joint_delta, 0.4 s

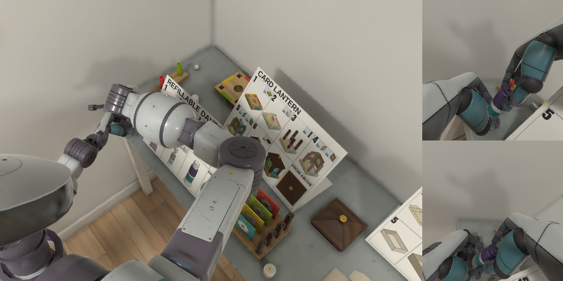R joints 82 -3 -98 85 -144 65 -113, 589 361 101, 2 -2 -100, 84 55 0, 27, tips 21 25 153, 22 91 155, 9 54 91. L joints -7 15 11 113 14 -30 74, 580 364 34, 71 -49 -50, -57 -82 0, 15, tips 21 -34 153, 23 -82 154, 9 -56 79. Torso joints 547. Base. Camera 74 -327 1191, 44 29 -85, 55 -83 0

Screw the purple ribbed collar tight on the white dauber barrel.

R571523437462763252102496t500504500i500496500m500499501 L501499500500499500500485t501476493i504527491m500501501 T499 B500500500
